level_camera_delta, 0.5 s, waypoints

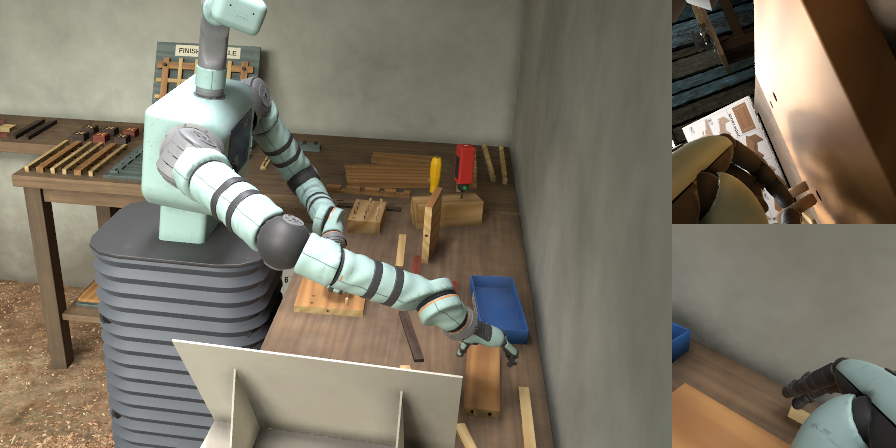R 300 827 1238, 8 91 42, 98 0 -19, 81, tips 13 -7 104, 18 87 105, 3 87 105. L 46 853 1527, 67 48 -57, 65 0 76, 0, tips 15 -29 90, 16 -45 92, 5 -37 56. Base. Camera 893, 1 41 91, 100 -2 0

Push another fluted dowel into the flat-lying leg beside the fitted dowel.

R500500500t500500500i500500500m500499499 L500503499t500497499i500503499m500500499 B500500500
